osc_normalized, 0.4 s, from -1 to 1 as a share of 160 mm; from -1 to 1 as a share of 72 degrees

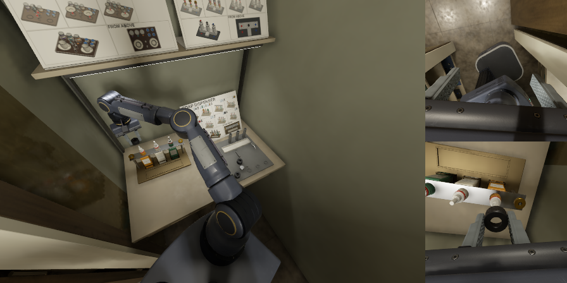R 648 -122 243, 0 0 -100, 13 99 0, 34. L 169 386 390, 0 0 -100, 82 -57 0, 110. Base. Head -45 48. Camera 27 -55 779, 47 -47 -75, -71 -70 0

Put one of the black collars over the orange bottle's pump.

[0.005, -0.008, -0.107, -0.002, 0.003, -0.003, 0.56, 0.000, 0.000, 0.000, 0.000, 0.000, 0.000, -1.00, 0.000, 0.000, 0.000, 0.000, 0.000]
